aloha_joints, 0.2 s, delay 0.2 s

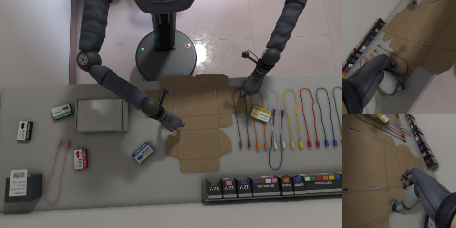R joints 68 23 -79 75 73 -50 -6, 616 -12 829, 0 1 -100, 57 82 1, 42, tips 15 9 116, 14 87 119, 6 44 74, -10 41 66, -22 40 59. L joints 43 81 -66 107 77 -33 -1, 481 370 817, 1 -1 -100, -89 46 -2, 7, tips 17 -31 107, 18 -63 108, 6 -43 74, -10 -40 66, -21 -39 60. Torso joints 662. Base. Camera 712 -42 1778, -14 2 -99, 9 100 1
[0.744, 1.411, -1.144, 1.867, 1.346, -0.570, -0.016, 0.08, 0.017, -0.031, 0.107, 0.018, -0.063, 0.108, 0.006, -0.043, 0.074, -0.010, -0.040, 0.066, -0.021, -0.039, 0.060, 1.180, 0.401, -1.376, 1.315, 1.279, -0.865, -0.097, 0.44, 0.015, 0.009, 0.116, 0.014, 0.087, 0.119, 0.006, 0.044, 0.074, -0.010, 0.041, 0.066, -0.022, 0.040, 0.059, 0.662, 0.000, 0.000, 0.000]

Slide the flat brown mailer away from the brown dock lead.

[0.728, 1.402, -1.153, 1.864, 1.316, -0.549, 0.002, 0.05, 0.017, -0.033, 0.106, 0.018, -0.061, 0.107, 0.006, -0.043, 0.074, -0.010, -0.041, 0.065, -0.021, -0.039, 0.059, 1.168, 0.407, -1.381, 1.330, 1.263, -0.856, -0.084, 0.67, 0.016, -0.007, 0.125, 0.015, 0.101, 0.125, 0.006, 0.044, 0.075, -0.010, 0.041, 0.067, -0.021, 0.040, 0.059, 0.662, 0.000, 0.000, 0.000]
